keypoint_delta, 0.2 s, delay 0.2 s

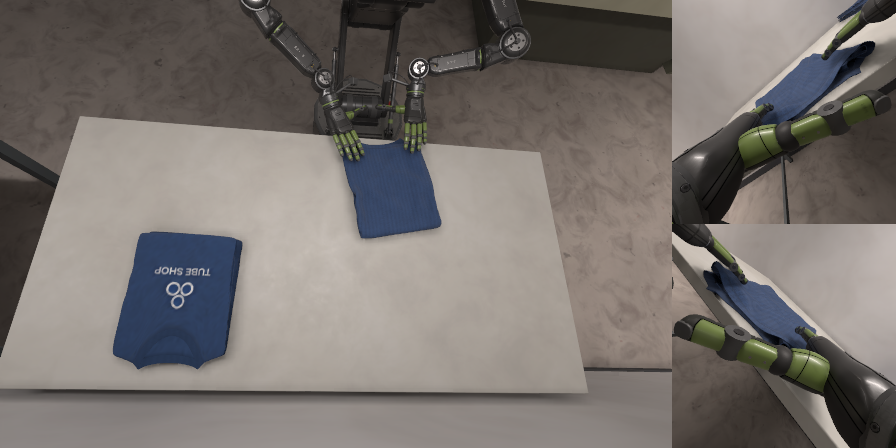R 130 958 603, 18 92 -35, 42 -39 -82, 96, tips 123 3 33, 27 143 97, 5 152 103, -18 145 97, -39 125 83. L 340 955 647, 0 92 -38, 3 38 92, 96, tips 123 -5 34, 27 -142 99, 5 -151 105, -18 -145 98, -38 -125 83. Base. Camera 1740, 9 95 31, 100 -10 0

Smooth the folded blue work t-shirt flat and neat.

R501522500499499500499499500t500499500i500500500m500500500r500500500l500500501 L500522500499501501499501501t500502498i500500500m500500500r500500500l500500501 B500500500
